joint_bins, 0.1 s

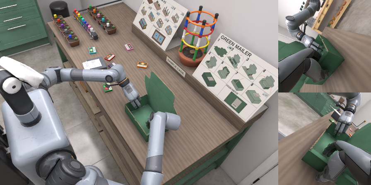R joints 41 43 -41 103 80 -75 -40, 535 -73 821, 2 -7 -100, -1 100 -7, 66, tips 17 4 123, 27 85 124, 6 88 124, -13 40 65. L joints 22 53 -28 118 79 -60 -54, 533 128 840, 34 -10 -93, 2 99 -10, 13, tips 18 -37 122, 25 -68 124, 6 -66 122, -14 -46 60. Torso joints 590. Base. Camera 144 -531 1819, 35 56 -75, 86 -51 2

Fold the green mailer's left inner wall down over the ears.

128 128 128 128 128 128 128 174 128 128 128 128 128 128 128 128 128 128 128 128 134 127 120 130 113 121 142 0 128 128 128 128 128 128 128 128 128 128 128 127 128 128 128 128
